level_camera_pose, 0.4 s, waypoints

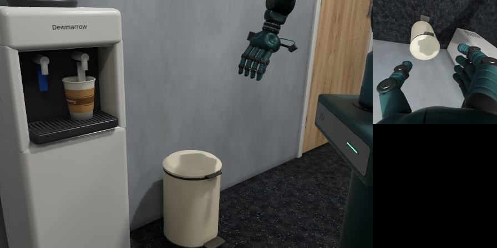R 246 222 1254, -28 96 -5, -51 -19 -84, 85, tips 0 -55 144, 35 48 146, 12 48 146, -12 48 146, -35 48 146. Camera 990, 0 31 95, 100 -2 0
R562555563472596495449481416085t500500500i500500500m500500500r500500500l500500500

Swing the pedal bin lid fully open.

R557577564457590499432467434073t500504500i500497500m500497500r500497500l500497500
